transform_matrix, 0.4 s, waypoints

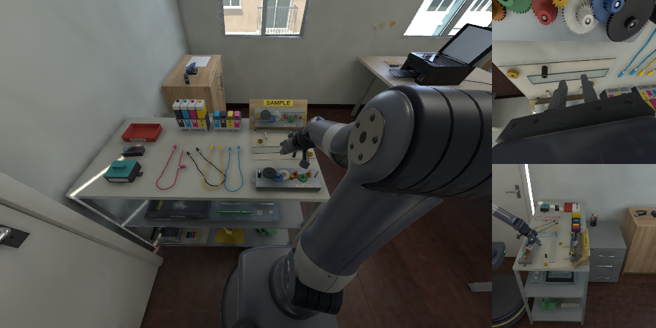R 512 -19 93, 48 19 -86, -35 94 1, 29. Base. Head 0 50. Camera 18 153 594, 64 0 -77, 0 -100 0
matrix: -0.805 -0.345 0.482 0.512 -0.291 0.938 0.186 -0.019 -0.517 0.010 -0.856 0.093; gripper: 0.029
base: 0.000 0.000 0.000
head: -0.001 0.871

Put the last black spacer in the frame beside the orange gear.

matrix: -0.860 0.124 0.495 0.554 0.111 0.992 -0.056 -0.076 -0.498 0.007 -0.867 0.085; gripper: 0.032
